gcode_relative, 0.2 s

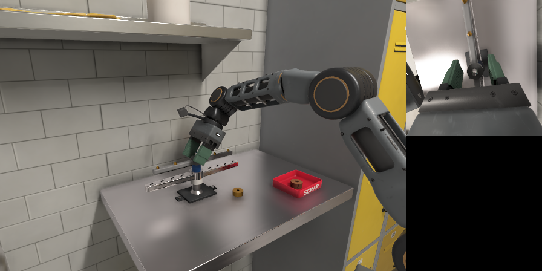R 612 6 125, 16 55 -82, 96 -27 1, 52. Base. Camera 128 520 400, 63 -72 -29, -75 -66 -1

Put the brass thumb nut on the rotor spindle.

G91 G1 X-3.6 Y-8.9 Z14.6 A0.0 B0.0 C0.5 S51.7
